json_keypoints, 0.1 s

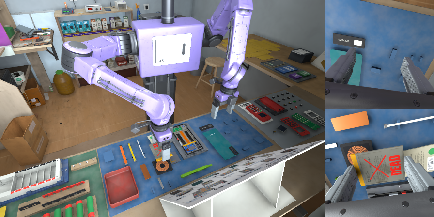R 522 -174 59, 0 0 -100, -99 -14 0, 85. L 413 159 73, 0 -1 -100, -12 99 -1, 82. Base. Camera 954 -294 618, -75 22 -62, 28 96 0
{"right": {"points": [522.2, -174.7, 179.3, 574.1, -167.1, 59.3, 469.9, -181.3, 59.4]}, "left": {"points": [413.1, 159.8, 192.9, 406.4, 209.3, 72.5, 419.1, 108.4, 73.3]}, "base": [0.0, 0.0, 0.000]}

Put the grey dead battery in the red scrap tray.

{"right": {"points": [551.8, -238.9, 179.2, 601.1, -232.3, 59.1, 502.4, -245.7, 59.2]}}
